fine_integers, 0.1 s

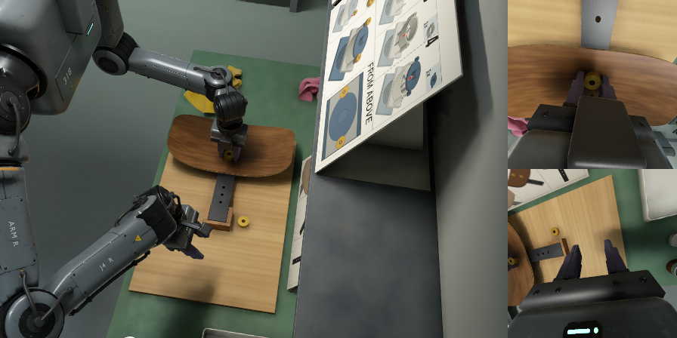R 355 -186 187, 40 11 -91, -6 -99 -14, 44. L 366 162 86, 0 1 -100, -100 9 0, 31. Base. Camera 516 -752 1349, -5 57 -82, 99 15 5
35485,-18632,18680,-29517,1246,-6054,4358,36562,16170,8638,-21183,23068,132,3118,0,0,0

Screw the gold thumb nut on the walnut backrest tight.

35486,-18658,18671,-29517,1259,-6021,4359,36662,16144,8638,-14625,27728,202,17,-11,-1,1
